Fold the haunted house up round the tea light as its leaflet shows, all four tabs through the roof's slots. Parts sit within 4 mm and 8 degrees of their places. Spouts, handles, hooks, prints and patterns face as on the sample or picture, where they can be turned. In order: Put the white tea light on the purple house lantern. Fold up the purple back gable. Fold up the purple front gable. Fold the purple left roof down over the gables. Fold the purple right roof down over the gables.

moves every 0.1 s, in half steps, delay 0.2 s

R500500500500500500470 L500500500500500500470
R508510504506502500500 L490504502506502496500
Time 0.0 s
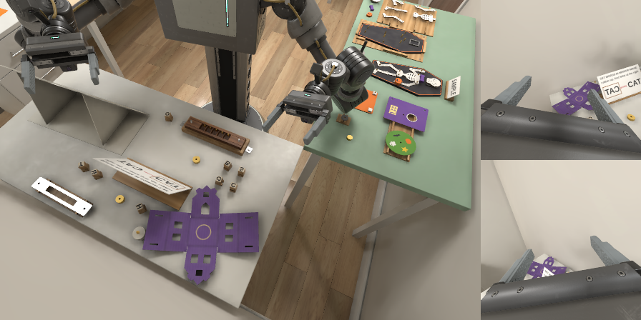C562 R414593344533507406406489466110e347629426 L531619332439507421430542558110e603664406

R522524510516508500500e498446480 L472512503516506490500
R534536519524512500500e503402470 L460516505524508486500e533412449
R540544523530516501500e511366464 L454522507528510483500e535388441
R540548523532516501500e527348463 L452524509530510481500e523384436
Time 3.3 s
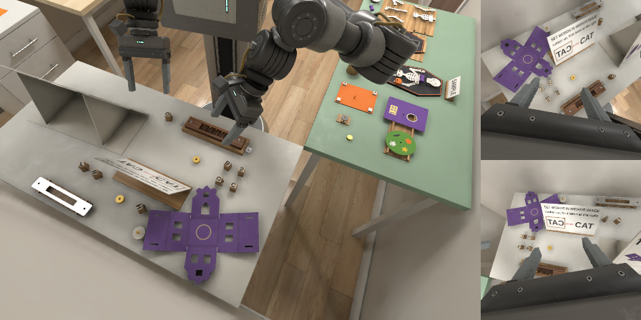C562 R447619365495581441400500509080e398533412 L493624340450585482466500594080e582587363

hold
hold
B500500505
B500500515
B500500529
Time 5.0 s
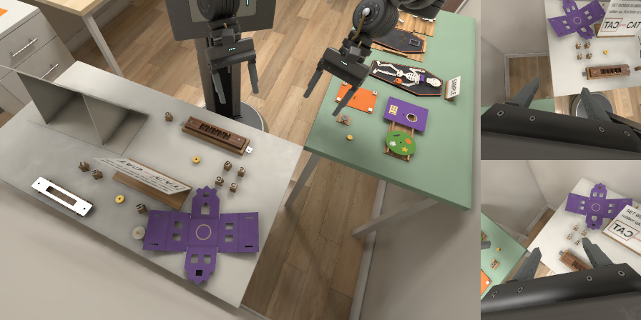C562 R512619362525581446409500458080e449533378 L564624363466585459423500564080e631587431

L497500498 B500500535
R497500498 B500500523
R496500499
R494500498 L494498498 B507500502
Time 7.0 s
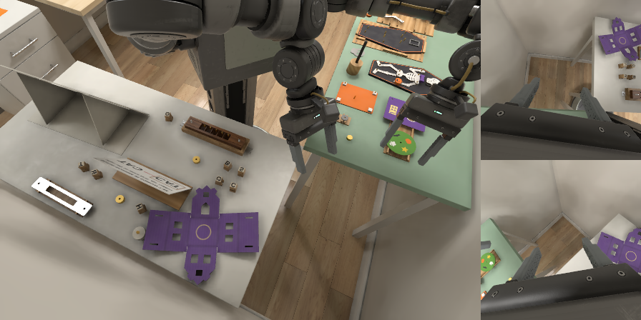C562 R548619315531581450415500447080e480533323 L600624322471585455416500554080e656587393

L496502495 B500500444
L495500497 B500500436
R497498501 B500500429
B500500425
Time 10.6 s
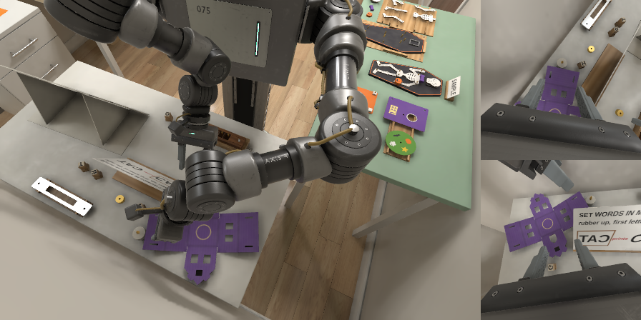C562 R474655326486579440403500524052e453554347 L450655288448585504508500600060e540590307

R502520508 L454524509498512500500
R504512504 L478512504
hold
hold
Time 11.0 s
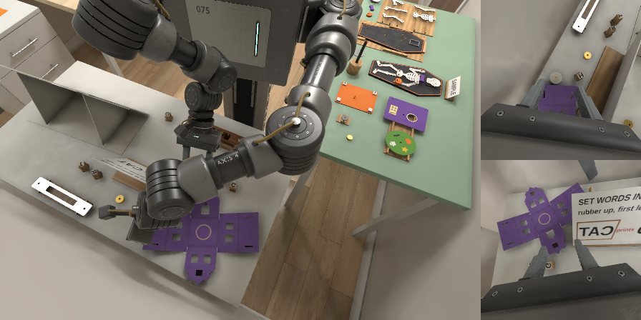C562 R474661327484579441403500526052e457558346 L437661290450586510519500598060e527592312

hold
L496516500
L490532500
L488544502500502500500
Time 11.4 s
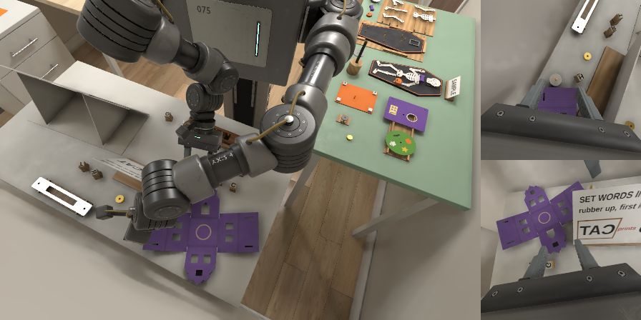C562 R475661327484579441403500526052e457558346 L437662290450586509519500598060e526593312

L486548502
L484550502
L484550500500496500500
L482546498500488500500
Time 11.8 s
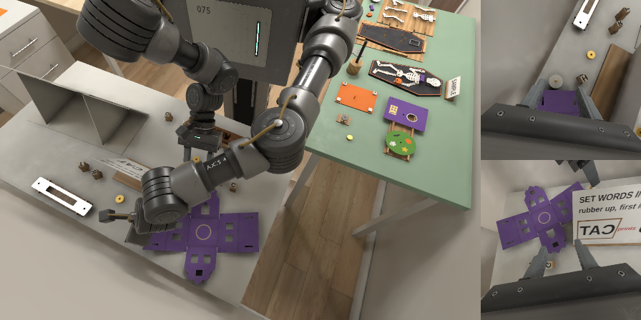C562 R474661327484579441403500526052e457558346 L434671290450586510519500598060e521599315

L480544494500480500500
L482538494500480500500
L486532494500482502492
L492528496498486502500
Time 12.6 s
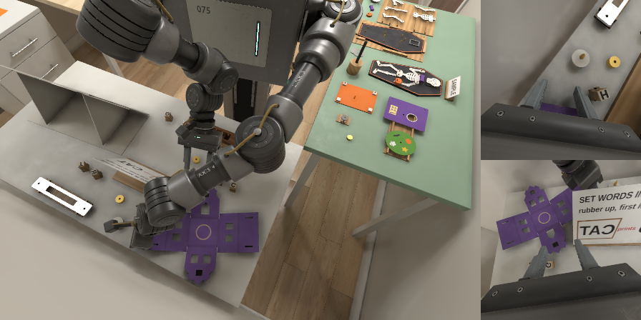C562 R475661327484579441403500526052e457558346 L429686289449586500500500600052e516610319

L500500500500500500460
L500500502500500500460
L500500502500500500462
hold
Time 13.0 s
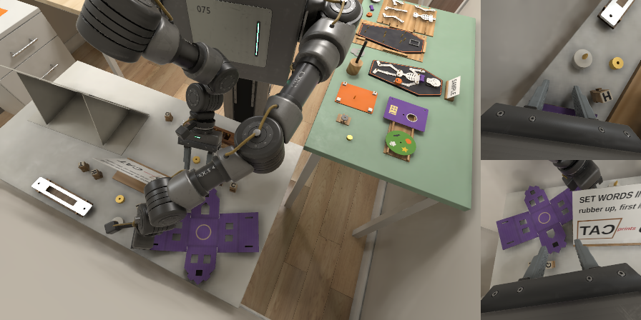C562 R474661327484579441403500526052e457558346 L429687289448586500499500600031e517610319

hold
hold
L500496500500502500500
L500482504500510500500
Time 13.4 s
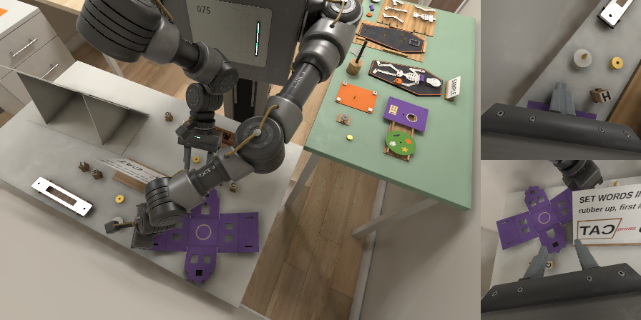C562 R474661327484579441403500526052e457558346 L429687289448586500500500600000e517610319

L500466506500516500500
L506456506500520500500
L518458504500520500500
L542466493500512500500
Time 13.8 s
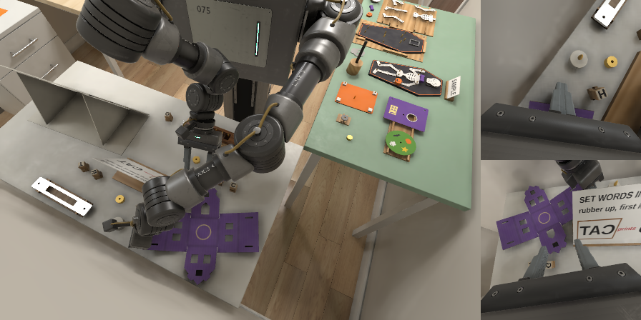C562 R474661327484579441403500526052e457558346 L429682289448586504507500600000e517605318

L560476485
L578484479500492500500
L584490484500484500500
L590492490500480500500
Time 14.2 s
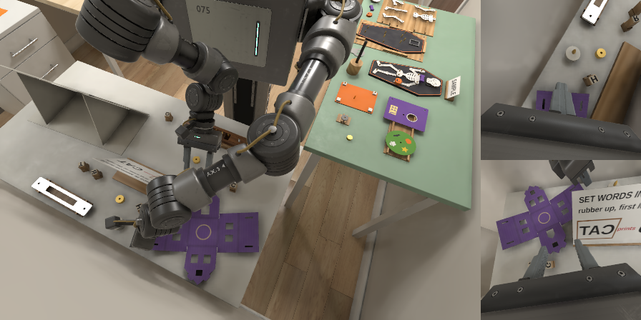C562 R474661327484579441403500526052e457558346 L438676288449586507514500599000e530601311

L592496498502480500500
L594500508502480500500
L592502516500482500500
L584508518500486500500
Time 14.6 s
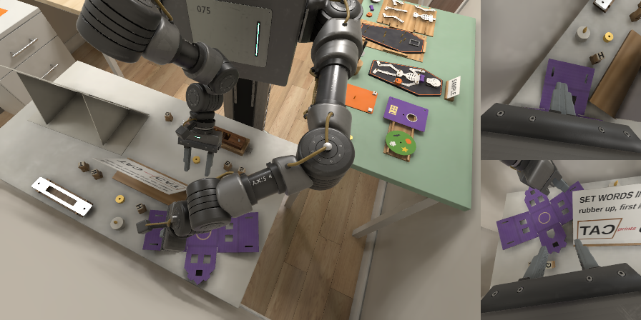C562 R474661327484579441403500526052e457558346 L457674286448586500500500600000e554603305

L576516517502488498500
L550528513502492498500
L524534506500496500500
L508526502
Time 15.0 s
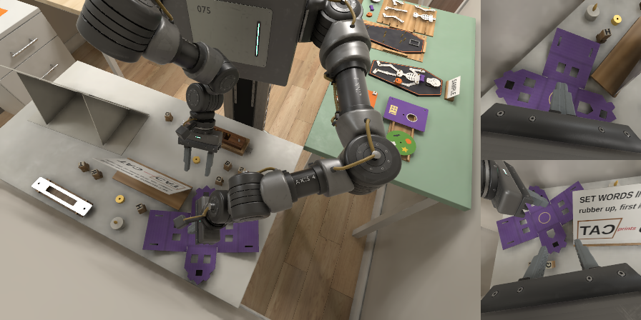C562 R475661327484579441403500526052e457558346 L474676289449586494489500599000e570606305

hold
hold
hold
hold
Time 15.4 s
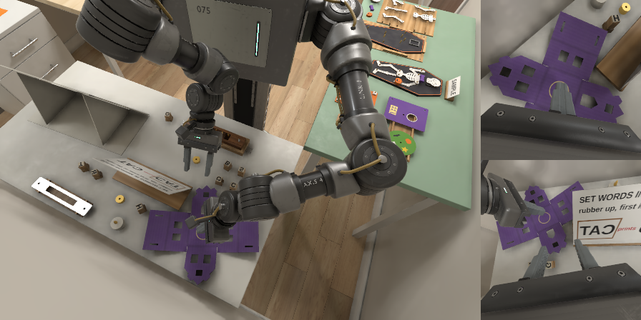C562 R474661327484579441403500526052e457558346 L476681290449586494488500599000e571608305

L476496494500504502540
L452494487500506506540
L426490483500510510540
L410488478500514512540
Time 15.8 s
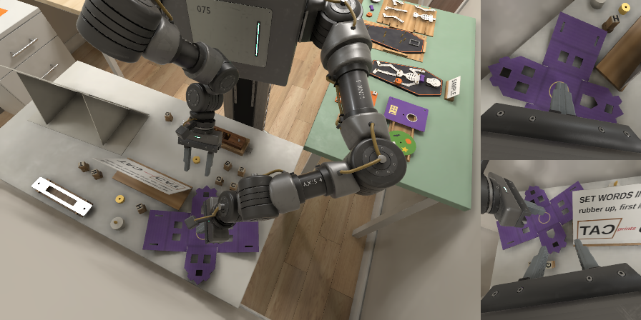C562 R475661327484579441403500526052e457558346 L473680289448585495490500599006e567608305

L402488480500514512528
L402490484498512512500
L408494496498510508500
L416498506500508504500
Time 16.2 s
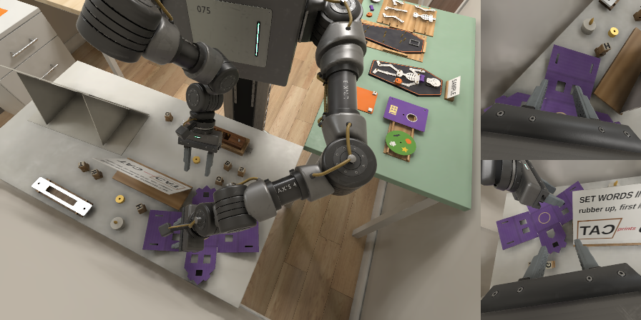C562 R475661327484579441403500526052e457558346 L455678285441581500499499600056e550609306

L422504513
L428510517
L432516519498498500500
L438518521498496500500
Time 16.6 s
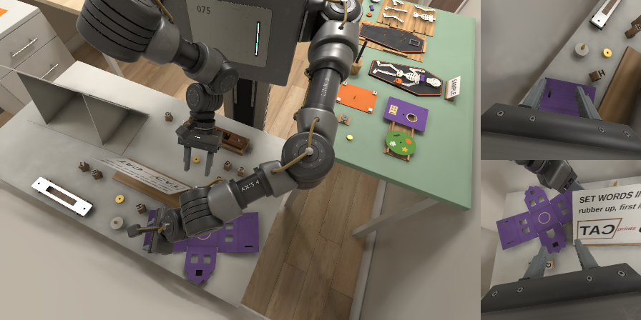C562 R474661327484579441403500526052e457558346 L437678286439579503504499600056e533609311

L444512523500494500500
L450506523500494500500
L454502521
L462502517
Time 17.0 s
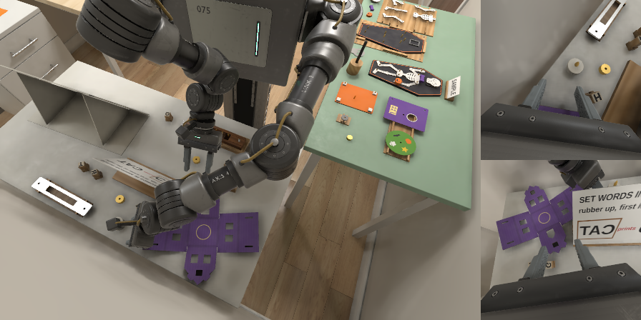C562 R474661327484579441403500526052e457558346 L424681290439579501501500600056e520611317

L476500512
hold
hold
hold
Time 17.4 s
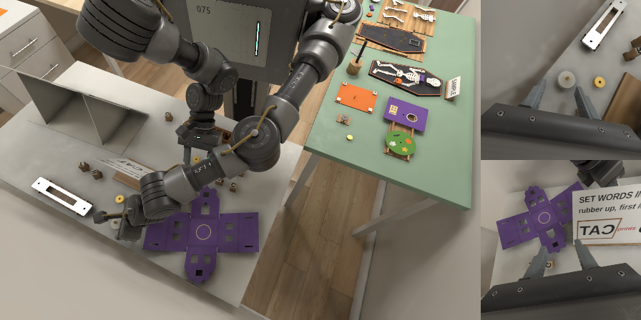C562 R474661327484579441403500526052e457558346 L418682294439579500500500600056e514611321

hold
L488504504
L478508510
L474514514
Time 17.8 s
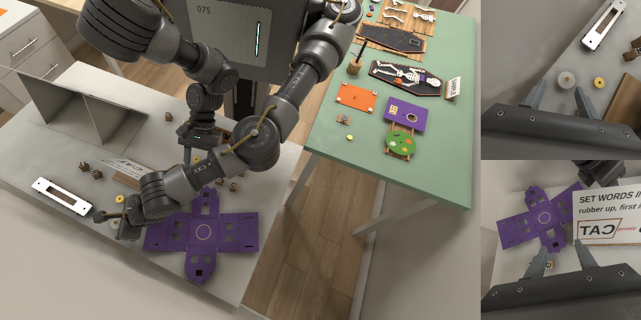C562 R475661327484579441403500526052e457558346 L418682294439579500500500600056e514611321

L476514510500498500496
L480516506
L486518502
L492512502
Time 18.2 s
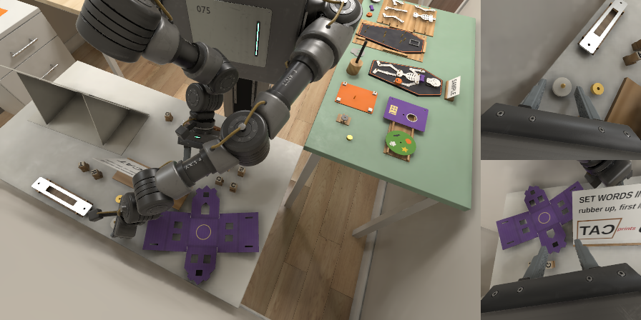C562 R474661327484579441403500526052e457558346 L412684296439579500500500600052e506613327

hold
hold
L502500500500500500460
L502500500500500500460
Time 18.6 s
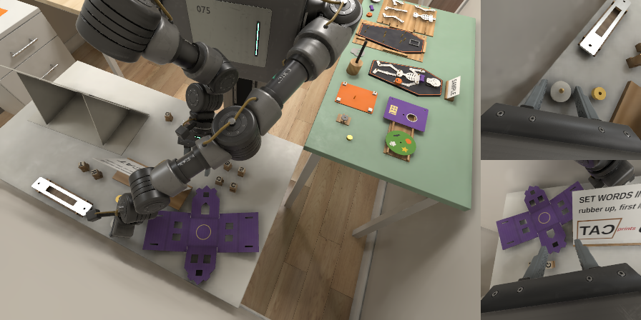C562 R474661327484579441403500526052e457558346 L411686296439579500500500600052e504614329

L500500500500500500462
hold
L500498500
L508486498500502500500
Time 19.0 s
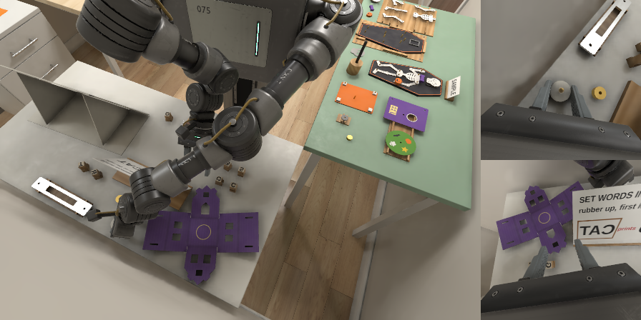C562 R475661327484579441403500526052e457558346 L411686296439579500500500600036e504614329

L518472494500506500500
L536468491500512500500
L550472489500516500500
L558476485500518500500
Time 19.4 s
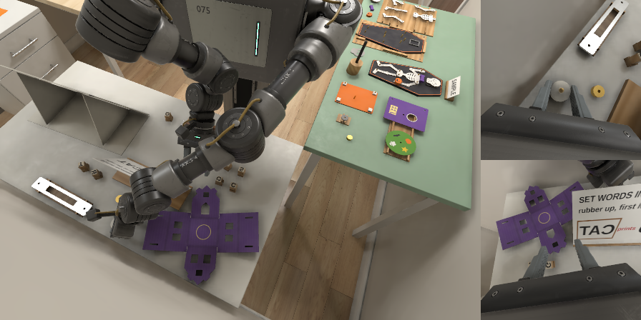C562 R474661327484579441403500526052e457558346 L413683295439579501502500600036e510611324

L562478485500518500500
L570478481500518500500
L576482481502514500500
L582488482502504500500
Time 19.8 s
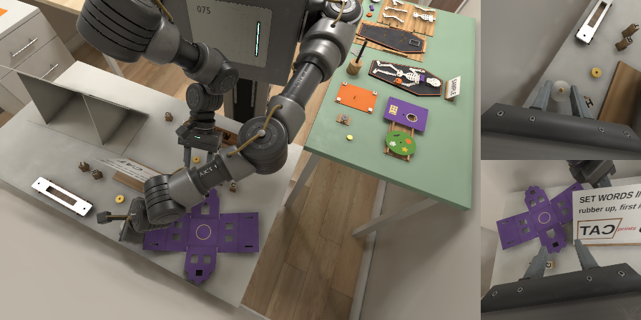C562 R474661327484579441403500526052e457558346 L426678292439579508515501599036e523607315

L586492482500492500500
L592496484500482500500
L598500490500478500500e620522478
L600502498502478500500
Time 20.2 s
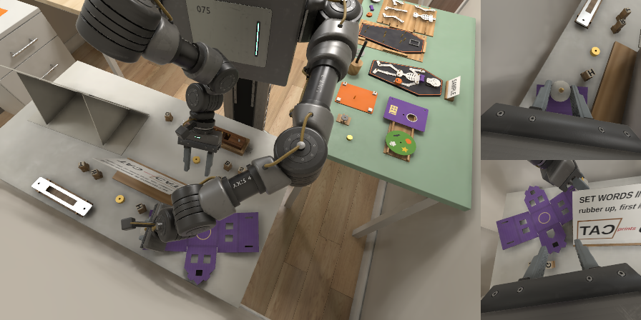C562 R474661327484579441403500526052e457558346 L443675288439579508514501599036e544606307

L598504504502478500500
L596506510500478500500
L588510516500480500500
L564518513500484500500
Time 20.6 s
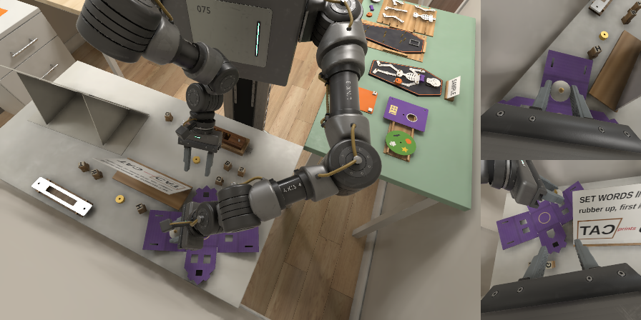C562 R475661327484579441403500526052e457558346 L464676288439579498498500600036e568611306

L538526509
L514520504500496500500
L504508500
hold
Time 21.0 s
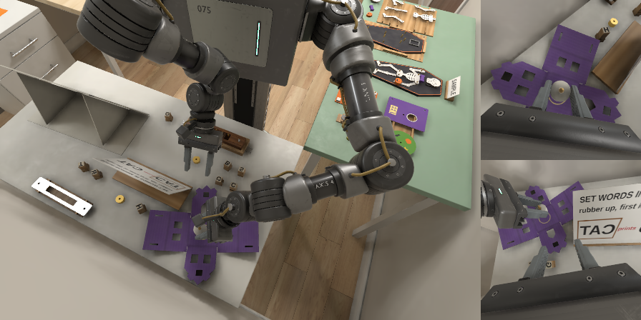C562 R475661327484579441403500526052e457558346 L476680290439579492488500599036e579614307

L500500500
L500502502
L498514502
L498528500
